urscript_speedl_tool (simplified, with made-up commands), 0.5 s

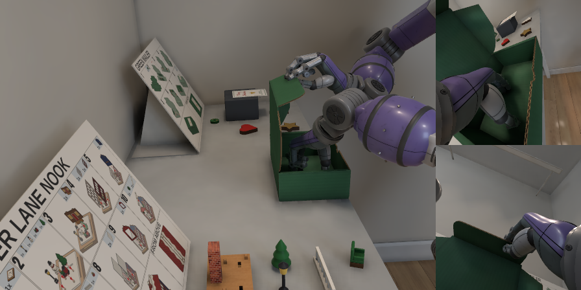R 152 262 948, -96 16 -24, -17 -99 2, 0, tips 15 42 123, 24 53 126, 6 53 124, -11 43 56. L 183 476 871, -1 100 0, 56 0 -83, 68, tips 14 -5 124, 24 -87 125, 7 -87 125, -10 -40 65. Base. Camera 1273, -3 40 92, 100 7 0

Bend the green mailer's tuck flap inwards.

right: speedl(in_tool([0.000, -0.035, -0.003, 0.12, -0.13, 0.03]), a=5)
right: rq_move(255)
right: set_thumb([-0.008, -0.070, 0.040])
right: set_index([0.013, 0.050, 0.025])
right: set_middle([0.002, 0.038, 0.022])
right: set_ring([0.000, 0.000, 0.000])
left: speedl(in_tool([0.000, 0.000, 0.000, 0.00, 0.00, 0.00]), a=5)
left: rq_move(78)
left: set_thumb([0.000, 0.000, 0.000])
left: set_index([0.000, 0.000, 0.000])
left: set_middle([0.000, 0.000, 0.000])
left: set_ring([0.000, 0.000, 0.000])
set_base([0.000, 0.000, 0.000])
